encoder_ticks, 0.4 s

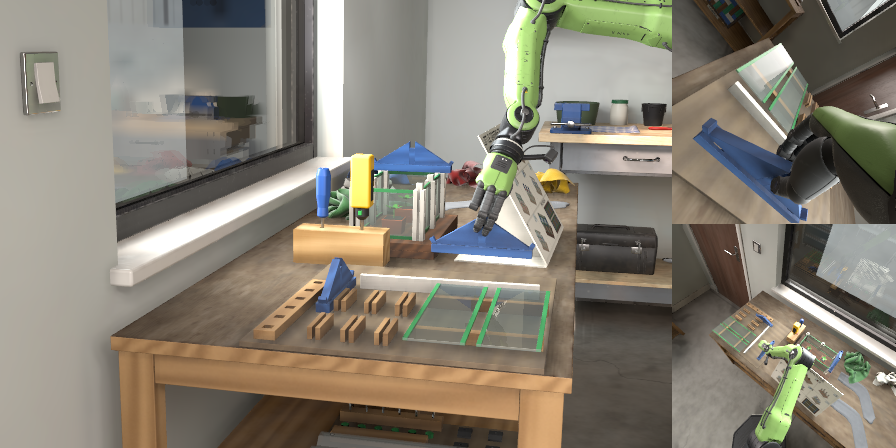R joints -54 111 96 -18 94, 469 -523 109, 6 -34 -94, 99 13 1, 10, tips 15 34 124, 24 59 125, 7 59 125, -10 38 61. Torso joints 734. Base. Camera 2168 -122 451, -91 -37 -19, -38 92 0
1439,3315,3143,1841,3112,10,15,34,124,24,59,125,7,59,125,-10,38,61,734,0,0,2048

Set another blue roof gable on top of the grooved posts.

1432,3322,3143,1839,3121,0,16,44,121,23,53,124,6,53,123,-10,38,61,782,0,0,2048
